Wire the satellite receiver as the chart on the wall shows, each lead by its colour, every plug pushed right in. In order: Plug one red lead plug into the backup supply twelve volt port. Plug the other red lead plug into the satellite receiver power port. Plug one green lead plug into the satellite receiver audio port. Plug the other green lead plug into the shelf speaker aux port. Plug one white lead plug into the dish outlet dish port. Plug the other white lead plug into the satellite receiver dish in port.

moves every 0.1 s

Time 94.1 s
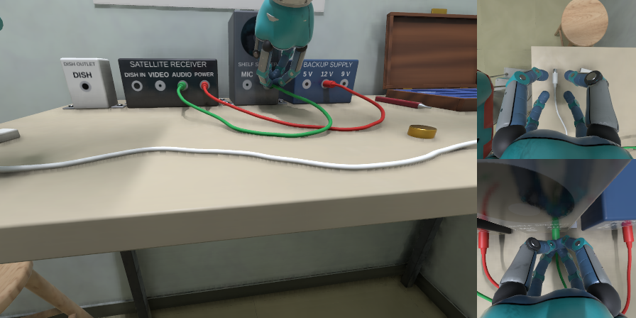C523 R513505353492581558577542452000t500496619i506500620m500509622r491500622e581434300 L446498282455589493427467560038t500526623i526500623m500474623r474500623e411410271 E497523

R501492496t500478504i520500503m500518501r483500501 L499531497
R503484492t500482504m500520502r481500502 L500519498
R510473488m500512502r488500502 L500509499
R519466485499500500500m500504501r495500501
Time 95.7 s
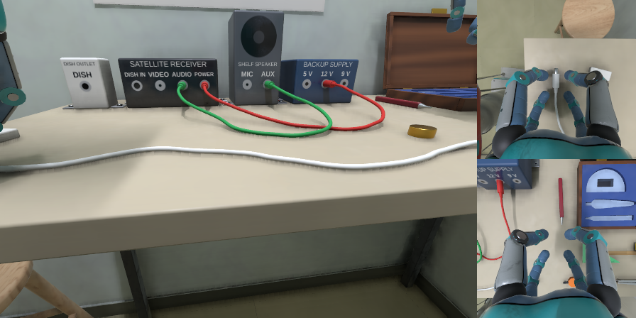C523 R581488336493589546579533449039t500474623i526500623m500526623r474500623e635437259 L446508282455589493427468560038t500526623i526500623m500474623r474500623e414414276 E497523

R506507499
hold
hold
hold
Lt500496500i496500500m500504500r504500500
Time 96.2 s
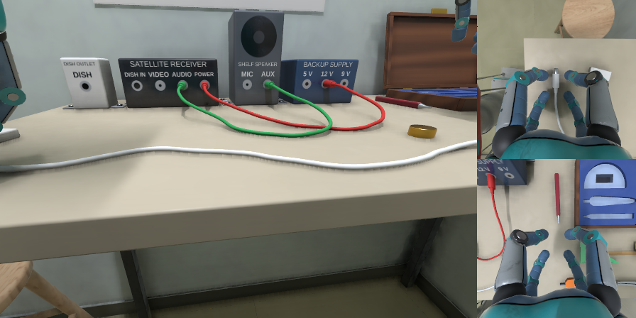C523 R583490335493589545579532448039t500474623i526500623m500526623r474500623e636438258 L446508282455589493427468560038t500526623i526500623m500474623r474500623e414414276 E497523

L502500499499501500500t500495500m500505500r505500500
L503502499t500495500i496500500m500505500r505500500
L502503499t500496500i495500500m500505500r505500500
L501503499t500496499i495500499m500506498r506500498
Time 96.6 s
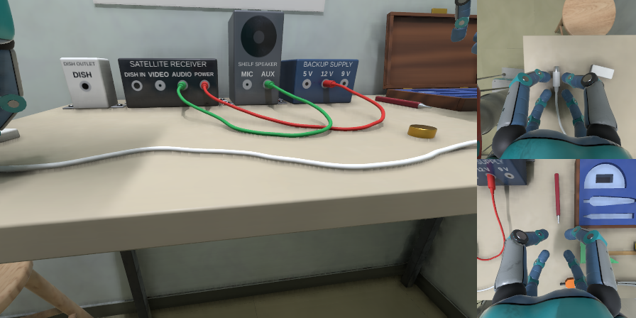C523 R583490336493589545579532448039t500474623i526500623m500526623r474500623e636438258 L447509282455589493427468561028t500520623i522500623m500479623r479500623e415415277 E497523

L500503499t500488495i483500493m500518492r518500492
L500503499t500497499i496500499m500505498r504500498
L500503499t500502502i502500502m500497502r497500502
L500504499t500506503i507500504
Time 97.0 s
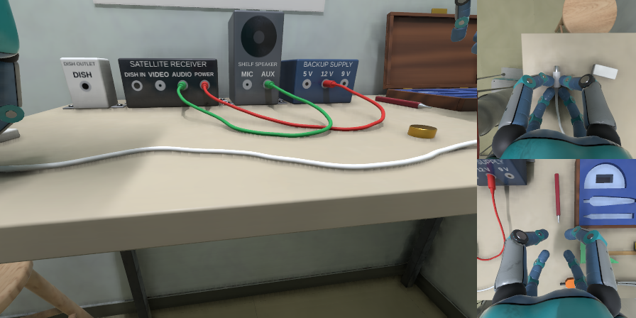C523 R583490336493589545579532448039t500474623i526500623m500526623r474500623e636438258 L447511282455589493427468561017t500516622i515500622m500486621r485500621e416416278 E497523

L500504499i505500502
L500504499
L500504499m500499500
L500499499
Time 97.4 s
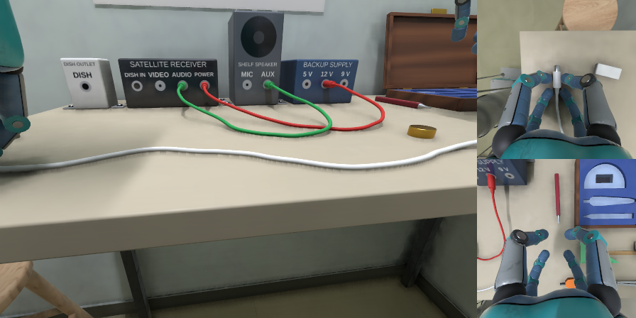C523 R583490336493589545579532448039t500474623i526500623m500526623r474500623e636438258 L447513282455589493428468561022t500518623i519500623m500483622r483500622e417417279 E497523

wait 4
Lr498500500
Lt500497500i498500500m500502500r501500500
Lt500495500i495500500m500504500r504500500
Lt500495500
L500500500t500495500i495500500m500504500r504500500
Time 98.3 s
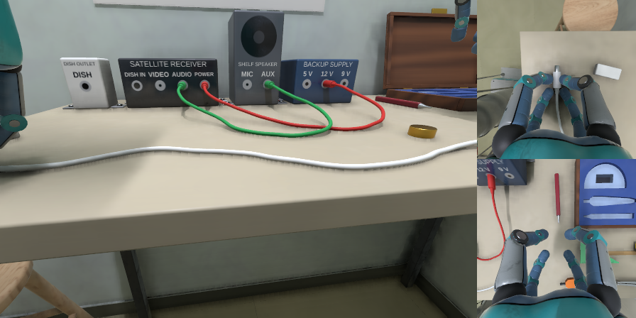C523 R583490336493589545579532448039t500474623i526500623m500526623r474500623e636438258 L447513282455589493427468561017t500514623i516500623m500485623r484500623e416417279 E497523

Lt500495500i495500500m500504500r505500500
Lt500495500i495500500m500504500r505500500
Li495500500m500502500
Lt500494496i490500494m500509495r508500495
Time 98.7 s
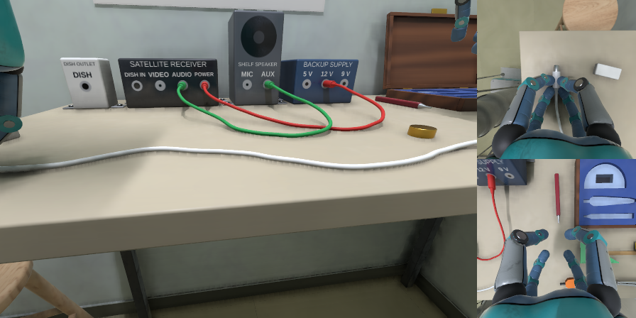C523 R583490336493589545579532448039t500474623i526500623m500526623r474500623e636438258 L447513282455589493427468561011t500511624i513500624m500487624r488500624e416417279 E497523

L499500499t500494496i490500494r508500495
hold
Lm500506497
Li492500496
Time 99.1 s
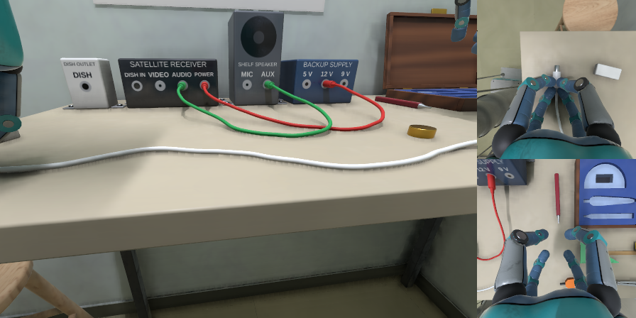C523 R583490336493589545579532448039t500474623i526500623m500526623r474500623e636438258 L447513282455589493427468561006t500509622i511500622m500490621r489500622e416417279 E497523

hold
hold
L499494500
L499486501
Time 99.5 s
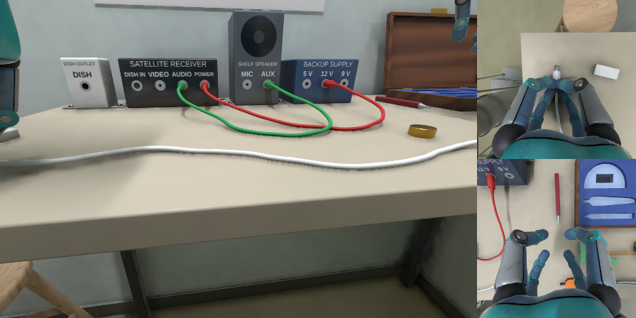C523 R583490336493589545579532448039t500474623i526500623m500526623r474500623e636438258 L447511282455589493427468561004t500507621i508500621m500490622r490500622e416416279 E497523

L499474503500504500500m500506497
L498465507500509501500t500496498i494500497m500507496r508500496
L496463514500516502500i493500496m500509495r509500495
L495466519500521502500t500495497i492500495m500510494r510500494
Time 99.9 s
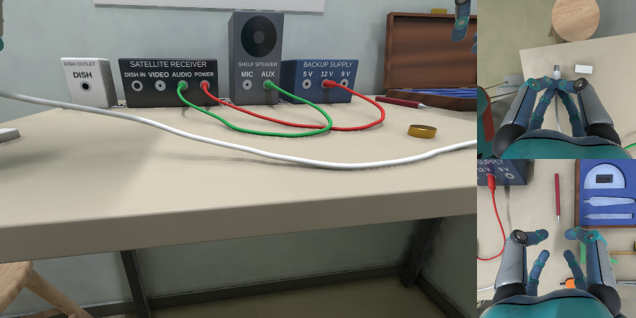C523 R583490336493589545579532448039t500474623i526500623m500526623r474500623e636438258 L445497287453588501440467573003t500507621i507500621m500490622r490500622e411412273 E497523

L494473522501524502500t500494497i491500495m500511494r512500494
L494479524501526502500t500493496i490500494m500512493r513500493
L493485525501526502500i489500493m500514492r514500492
L493489526501525502500t500492495i488500492m500515491r515500491e486502494
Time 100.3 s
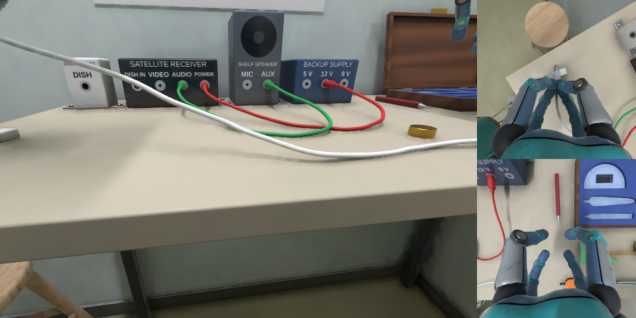C523 R583490336493589545579532448039t500474623i526500623m500526623r474500623e636438258 L443490297455587517468466588003t500506621i507500620m500490621r490500622e404412269 E497523

L493493526502525502500i487500492m500516491r516500490
L494496525502525502500t500491494i486500491m500517489r517500489
L493499526502526502500t500490493i485500490m500518488r518500488
L493501527502526502500i484500489m500519487r520500487
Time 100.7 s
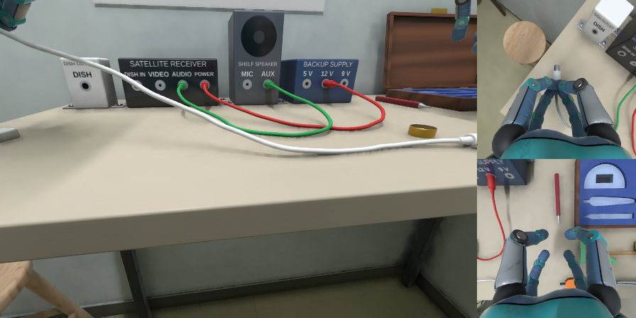C523 R583490336493589545579532448039t500474623i526500623m500526623r474500623e636438258 L440488311464585537509464593002t500505620i506500620m500490622r490500622e397415267 E497523

L493504527502525501500t500489493i483500488m500520486r521500486
L493507527502525501500t500489492i482500487m500521485r522500485e479513497
L493511527502526501500t500487492i481500486m500522484r523500484e480515497
L493515528503525501500t500487491i480500485m500523483r524500483e480518499
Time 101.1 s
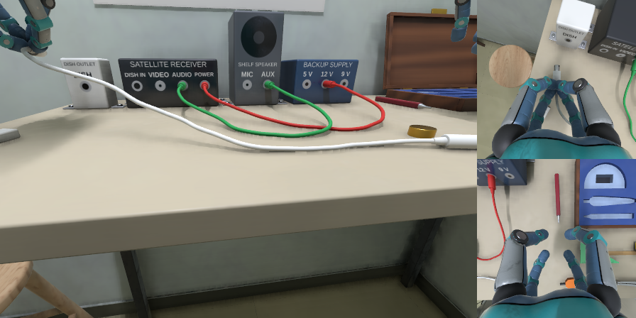C523 R583490336493589545579532448039t500474623i526500623m500526623r474500623e636438258 L437493323480584550544462582001t500505620i506500620m500490622r490500622e388421266 E497523

L493520527502523500500t500486491i479500485m500524482r525500482e483520502
L494523524502519500500t500486490i478500484m500525481r526500481
L496521517502511500500t500485489i477500482m500526480r527500479
L498516509t500484488i476500481m500527478r528500478
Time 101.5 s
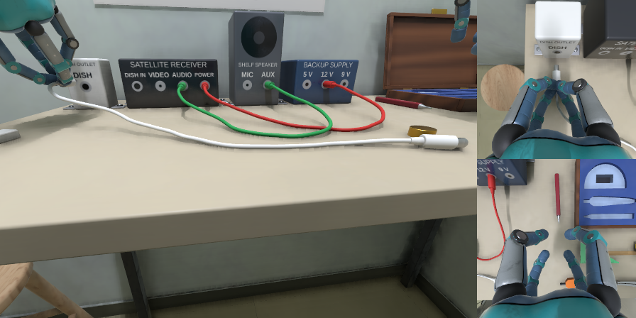C523 R583490336493589545579532448039t500474623i526500623m500526623r474500623e636438258 L435503333492583555561460569000t500504620i506500620m500490622r490500622e383429268 E497523

L500508504t500485489m500527479
L500502500500500500500
L500498499i476500482
hold
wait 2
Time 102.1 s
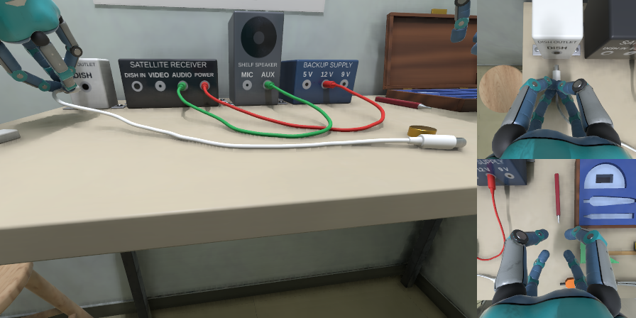C523 R583490336493589545579532448039t500474623i526500623m500526623r474500623e636438258 L435504333492583555561460569000t500504620i506500620m500490622r490500622e383430269 E497523

L500498500
L500498502501500500500
L500499503502500500500
L500499504502501500500
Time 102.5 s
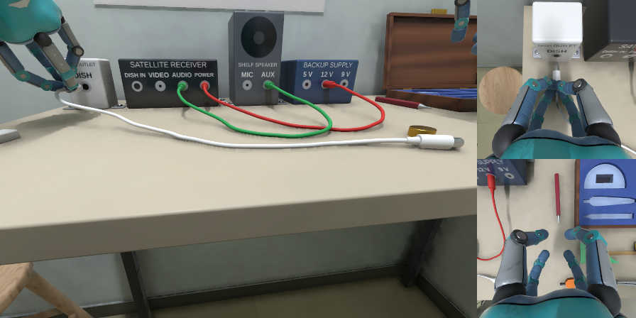C523 R583490336493589545579532448039t500474623i526500623m500526623r474500623e636438258 L435504335492582557561459568000t500504620i506500620m500490622r490500622e383430269 E497523

L500499504502501500500
L499498504
L499498503
L499499504
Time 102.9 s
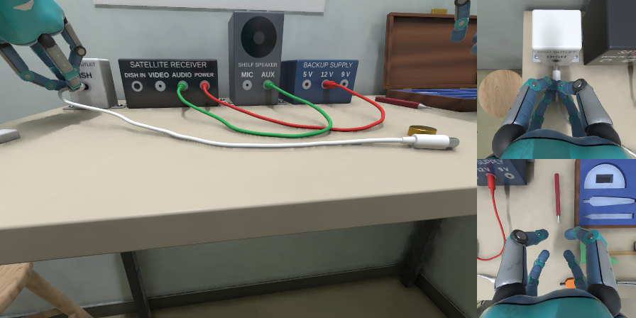C523 R583490336493589545579532448039t500474623i526500623m500526623r474500623e636438258 L434504337492581558561458567000t500504620i506500620m500490622r490500622e383431270 E497523

L500499505
L500498505
L499498504
L499498505501500501500
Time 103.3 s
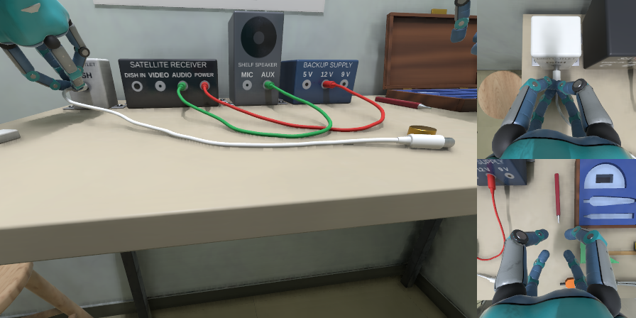C523 R583490336493589545579532448039t500474623i526500623m500526623r474500623e636438258 L434504339492581558562459567000t500504620i506500620m500490622r490500622e383431271 E497523

L499498506t500484488i475500480m500529477r529500477
L498498508t500481485i472500475m500532472r532500472
L498498510502500500500t500479482i469500471m500534468r535500467
L497497511t500478481i468500469m500535466r536500465
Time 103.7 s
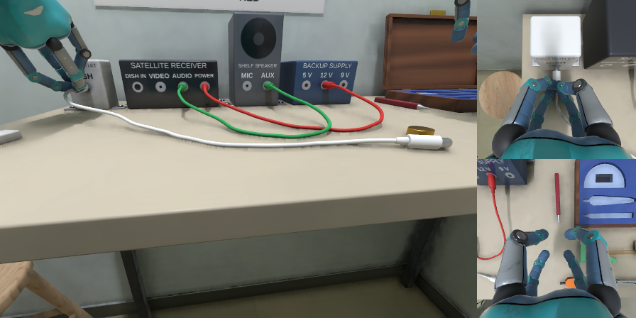C523 R583490335493589546579532449039t500474623i526500623m500526623r474500623e636439259 L434505339492581558562459567000t500504620i506500620m500490622r490500622e384432272 E497523

L500499501500500500500
L500499501501499500500
hold
hold
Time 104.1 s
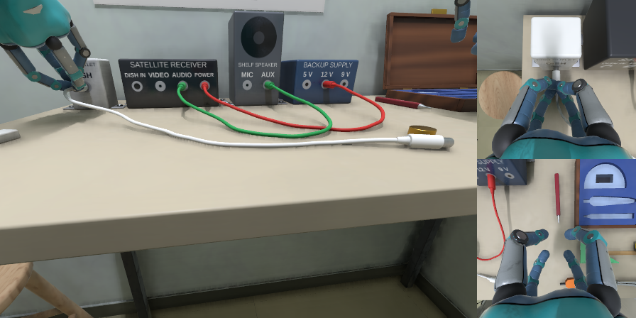C523 R583490336493589545579532448039t500474623i526500623m500526623r474500623e636438258 L434504339491581558562459567000t500503620i506500619m500491622r491500622e383432271 E497523

hold
hold
L500498496502500500500
L500498494
L501498492t500483486i473500477m500530474r531500473
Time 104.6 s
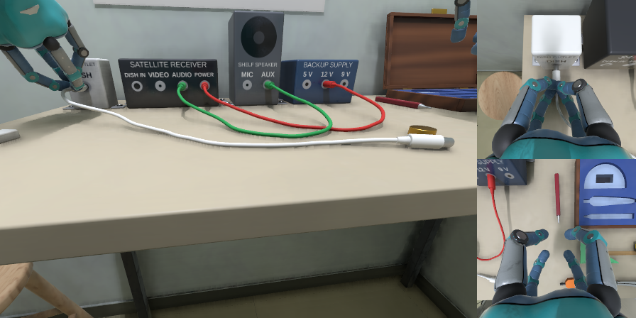C523 R583490336493589545579532448039t500474623i526500623m500526623r474500623e636438258 L434504338491580559562457566000t500503620i506500619m500491622r491500622e383432271 E497523

L501498492t500486489i477500482m500527479r527500478
L501498492
L501499492
Lt500485489
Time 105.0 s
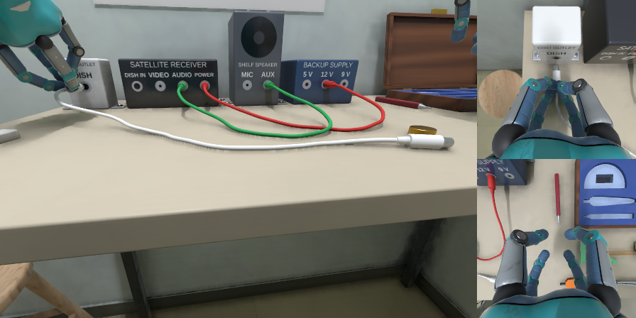C523 R583490336493589545579532448039t500474623i526500623m500526623r474500623e636438258 L435504335491580559562457566000t500504620i506500620m500491622r490500622e382432270 E497523

hold
hold
L500498500
L500497501
L500497503
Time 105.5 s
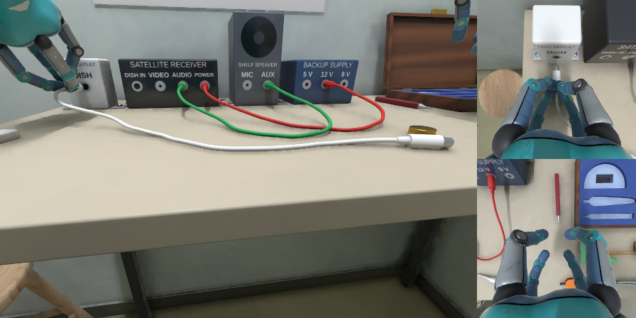C523 R583490336493589545579532448039t500474623i526500623m500526623r474500623e636438258 L435504335491580559562457566000t500504620i506500620m500491622r490500622e382431270 E497523

L500497503
L499498504
L499498504
L499498504
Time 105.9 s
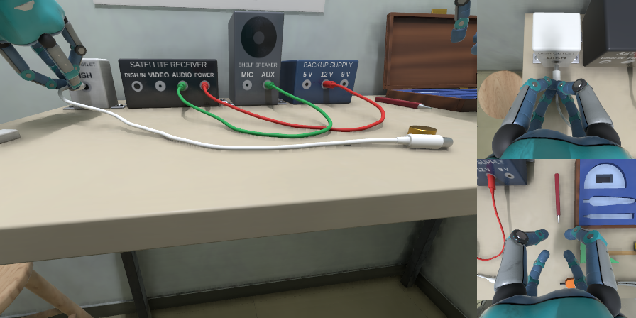C523 R583490336493589545579532448039t500474623i526500623m500526623r474500623e636438258 L434504337491580559562458566000t500504620i506500620m500491622r490500622e382432270 E497523

L499498505501500500500
L499499505
L499499505
L499498506t500484488i475500480m500529477r529500476
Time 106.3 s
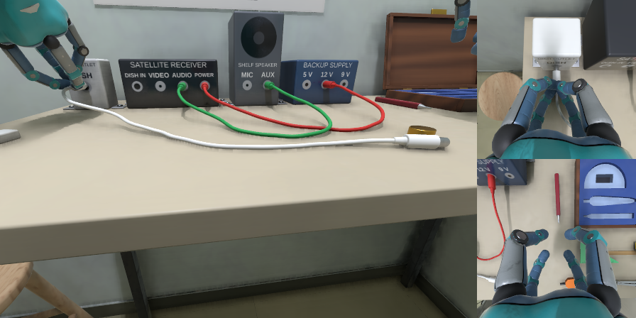C523 R583490336493589546579532448039t500474623i526500623m500526623r474500623e636438258 L434504339491580560562457566000t500504620i506500620m500491622r490500622e383432271 E497523

L499498508501500501500t500482485i472500476m500532472r532500472
L498498510502500501500t500479483i469500472m500534468r535500468
L498497512t500478481i468500469m500535465r536500465
L497497514
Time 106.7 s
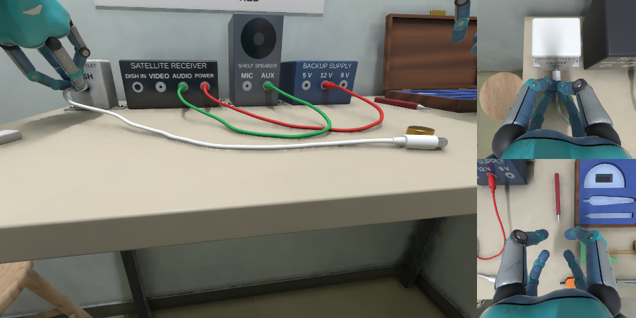C523 R583490335493589546579532449039t500474623i526500623m500526623r474500623e636439259 L434504339491580559562458566000t500504620i506500620m500490622r490500622e383432272 E497523

L500499501501500500500
hold
hold
Li468500470
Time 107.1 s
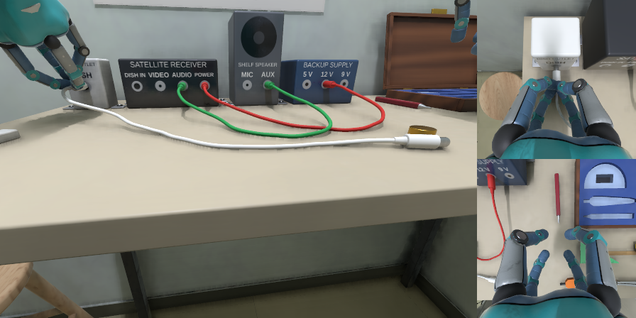C523 R583490336493589545579532448039t500474623i526500623m500526623r474500623e636438258 L434504339491580559562458566000t500503619i506500619m500491622r491500622e383432271 E497523

hold
hold
L500498497502500500500
L500498493
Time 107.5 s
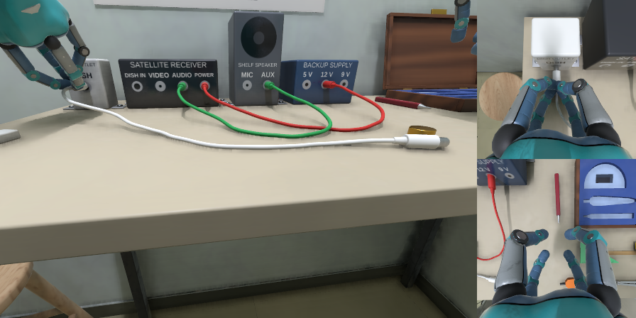C523 R583490336493589545579532448039t500474623i526500623m500526623r474500623e636438258 L434504338491579560562457566000t500503619i506500619m500491622r491500622e383432271 E497523

L501499489t500480484i470500473m500533469r534500469
L501498490t500485489i476500482m500527478r528500478
L501498494i477500482r527500478
L500499497m500527479
